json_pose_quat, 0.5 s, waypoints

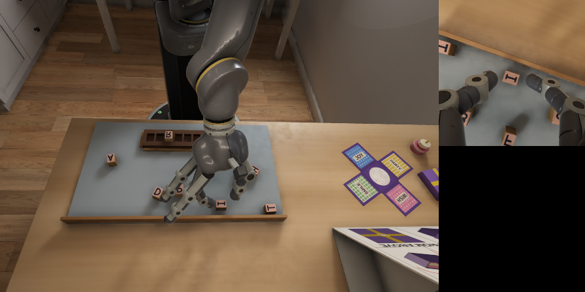R 632 -60 872, 41 -1 -91, 5 -100 3, 38, tips 0 -31 176, 30 125 157, 0 30 178, -30 124 157. Camera 824 -160 1406, -51 20 -84, 27 96 7
{"arm": {"position": [0.632, -0.060, 0.872], "rotation": [0.010, 0.977, 0.029, 0.209], "gripper": 0.038, "thumb": [0.000, -0.031, 0.176], "index": [0.030, 0.125, 0.157], "middle": [0.000, 0.030, 0.178], "ring": [-0.030, 0.124, 0.157]}}

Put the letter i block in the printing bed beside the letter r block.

{"arm": {"position": [0.632, -0.060, 0.842], "rotation": [0.010, 0.977, 0.028, 0.209], "gripper": 0.027, "thumb": [0.000, -0.028, 0.175], "index": [0.030, 0.124, 0.158], "middle": [0.000, 0.024, 0.176], "ring": [-0.030, 0.122, 0.159]}}
